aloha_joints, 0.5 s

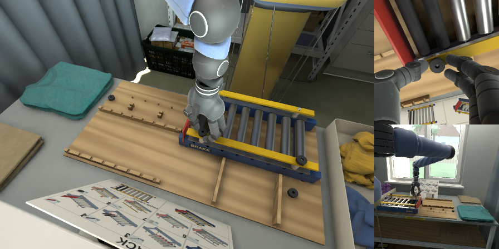R joints 93 42 -110 101 -71 -2 86, 752 -260 139, 0 1 -100, 46 89 1, 30, tips 0 -27 176, 15 26 178, -15 26 178. Torso joints 825. Base. Camera 1105 -225 653, -57 -14 -81, -24 97 0
[1.619, 0.736, -1.927, 1.770, -1.241, -0.032, 1.502, 0.20, 0.000, -0.027, 0.176, 0.015, 0.026, 0.178, -0.015, 0.026, 0.178, 0.825, 0.000, 0.000, 0.000]

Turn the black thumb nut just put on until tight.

[1.687, 0.712, -2.035, 1.778, -1.172, -0.002, 0.574, 0.20, 0.000, -0.026, 0.176, 0.015, 0.025, 0.178, -0.015, 0.026, 0.178, 0.825, 0.000, 0.000, 0.000]
